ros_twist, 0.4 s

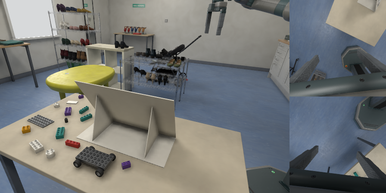R 401 -548 1181, 0 0 -100, 0 100 0, 128. L 550 284 1216, 0 0 -100, 0 -100 0, 128. Base. Camera 1025 501 1249, -17 -89 -42, -98 18 3

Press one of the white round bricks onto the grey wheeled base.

right_twist: {linear: {x: 0.000, y: 0.000, z: 0.000}, angular: {x: 0.00, y: 0.00, z: 0.00}}
right_gripper: {position: 0.128}
left_twist: {linear: {x: 0.000, y: 0.000, z: 0.000}, angular: {x: 0.00, y: 0.00, z: 0.00}}
left_gripper: {position: 0.128}
cmd_vel: {linear: {x: -0.081, y: -0.302}, angular: {z: 0.290}}
